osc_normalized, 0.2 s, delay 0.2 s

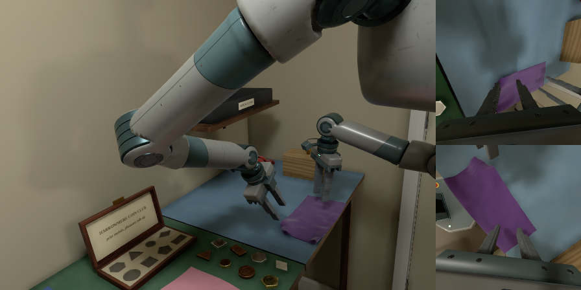R 481 -176 60, 9 4 -99, 94 -33 7, 47. L 468 23 70, 5 -53 -85, 41 -76 50, 45. Base. Camera -258 605 589, 85 -44 -30, -48 -87 -8

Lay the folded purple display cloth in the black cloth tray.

[-0.052, 0.028, -0.011, 0.028, 0.006, -0.136, 0.22, 0.022, -0.081, -0.020, 0.060, 0.063, -0.011, 0.24, 0.000, 0.000, 0.000]
